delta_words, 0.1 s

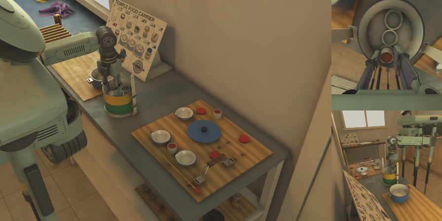R -225 849 1179, 0 100 1, 92 0 -39, 33. Base. Camera 1742, 0 63 78, 100 0 0

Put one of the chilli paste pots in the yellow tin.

R down 8 tipnear 1 close 3
